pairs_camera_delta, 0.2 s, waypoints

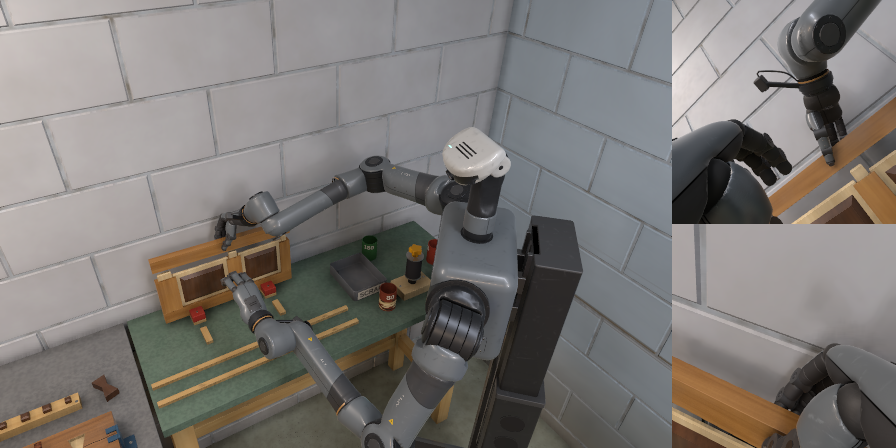R -342 56 1551, -37 84 39, -52 -54 66, 15, tips 18 29 123, 25 62 125, 6 61 124, -14 60 120. L -263 186 1405, -51 2 86, 30 94 15, 62, tips 17 -7 123, 27 -85 125, 6 -86 125, -16 -86 121. Base. Camera 1180, 0 -82 -58

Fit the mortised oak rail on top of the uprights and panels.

R: position x=+1 y=+4 z=+3 rotation rx=+0.0 ry=-0.8 rz=-0.6 grip=-15 thumb thumb_x=+7 thumb_y=+39 thumb_z=-19 index index_x=-2 index_y=-22 index_z=-10 middle middle_x=+0 middle_y=-12 middle_z=-6 ring ring_x=+0 ring_y=-3 ring_z=-1 | L: position x=+0 y=+0 z=+0 grip=+1 thumb thumb_x=+0 thumb_y=+0 thumb_z=+0 index index_x=+0 index_y=+0 index_z=+0 middle middle_x=+0 middle_y=+0 middle_z=+0 ring ring_x=+0 ring_y=+0 ring_z=+0 | base forward=+0 left=+0 turn_left=+0.0
